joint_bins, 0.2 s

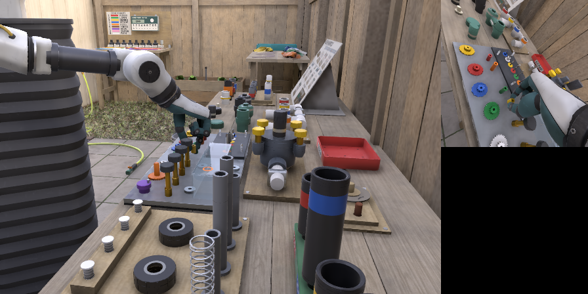R joints -17 40 101 39 -41 -2, 378 -409 49, 6 1 -100, 99 14 6, 0, tips 15 35 124, 16 58 126, 6 44 69, -10 41 61, -21 40 56. Torso joints 450. Base. Camera 127 -1180 326, 36 87 -33, 92 -39 0

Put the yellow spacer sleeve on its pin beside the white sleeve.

149 112 127 110 106 136 0 128 128 128 128 128 128 128 128 128 128 128 128 128 128 128 128 128 128 128
